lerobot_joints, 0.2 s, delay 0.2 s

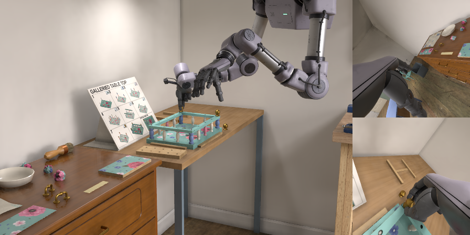R joints 4 16 78 -19 -92 107, 378 -499 111, 1 1 -100, -32 -95 -1, 18, tips 15 29 124, 22 63 125, 5 62 125, -12 43 55, -28 40 51. L joints 0 8 130 155 87 -164, 465 288 316, 12 34 -93, -88 -40 -26, 96, tips 15 12 123, 26 -105 124, 5 -106 125, -16 -106 122, -40 -102 103. Torso joints 667. Base. Camera 910 1766 604, -21 -95 -23, -98 22 -1
{"right_j1.pos": 3.8, "right_j2.pos": 16.3, "right_j3.pos": 78.0, "right_j4.pos": -18.7, "right_j5.pos": -92.2, "right_j6.pos": 107.1, "right_grip.pos": 19, "right_thumb_x.pos": 14.5, "right_thumb_y.pos": 29.3, "right_thumb_z.pos": 123.9, "right_index_x.pos": 21.9, "right_index_y.pos": 63.0, "right_index_z.pos": 124.8, "right_middle_x.pos": 5.0, "right_middle_y.pos": 62.4, "right_middle_z.pos": 124.8, "right_ring_x.pos": -11.8, "right_ring_y.pos": 43.2, "right_ring_z.pos": 55.4, "right_little_x.pos": -27.8, "right_little_y.pos": 40.4, "right_little_z.pos": 50.7, "left_j1.pos": 0.0, "left_j2.pos": 7.9, "left_j3.pos": 130.0, "left_j4.pos": 154.8, "left_j5.pos": 86.7, "left_j6.pos": -164.2, "left_grip.pos": 100, "left_thumb_x.pos": 15.0, "left_thumb_y.pos": 12.0, "left_thumb_z.pos": 123.1, "left_index_x.pos": 25.9, "left_index_y.pos": -105.4, "left_index_z.pos": 124.4, "left_middle_x.pos": 5.0, "left_middle_y.pos": -106.2, "left_middle_z.pos": 125.3, "left_ring_x.pos": -16.1, "left_ring_y.pos": -106.3, "left_ring_z.pos": 121.7, "left_little_x.pos": -39.7, "left_little_y.pos": -102.0, "left_little_z.pos": 103.2, "t1.pos": 667.2, "forward.pos": 0.0, "left.pos": 0.0, "turn_left.pos": 0.0}

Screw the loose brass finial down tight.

{"right_j1.pos": 19.8, "right_j2.pos": 17.7, "right_j3.pos": 58.0, "right_j4.pos": -4.3, "right_j5.pos": -109.7, "right_j6.pos": 143.5, "right_grip.pos": 4, "right_thumb_x.pos": 17.9, "right_thumb_y.pos": 43.3, "right_thumb_z.pos": 119.9, "right_index_x.pos": 21.9, "right_index_y.pos": 57.8, "right_index_z.pos": 123.1, "right_middle_x.pos": 5.0, "right_middle_y.pos": 57.6, "right_middle_z.pos": 123.0, "right_ring_x.pos": -11.6, "right_ring_y.pos": 43.3, "right_ring_z.pos": 55.4, "right_little_x.pos": -27.6, "right_little_y.pos": 40.6, "right_little_z.pos": 50.7, "left_j1.pos": 0.0, "left_j2.pos": 8.0, "left_j3.pos": 130.1, "left_j4.pos": 154.9, "left_j5.pos": 86.8, "left_j6.pos": -164.1, "left_grip.pos": 100, "left_thumb_x.pos": 15.0, "left_thumb_y.pos": 12.0, "left_thumb_z.pos": 123.1, "left_index_x.pos": 25.9, "left_index_y.pos": -105.4, "left_index_z.pos": 124.4, "left_middle_x.pos": 5.0, "left_middle_y.pos": -106.2, "left_middle_z.pos": 125.3, "left_ring_x.pos": -16.1, "left_ring_y.pos": -106.3, "left_ring_z.pos": 121.7, "left_little_x.pos": -39.7, "left_little_y.pos": -102.0, "left_little_z.pos": 103.2, "t1.pos": 667.1, "forward.pos": 0.1, "left.pos": -0.2, "turn_left.pos": 0.0}
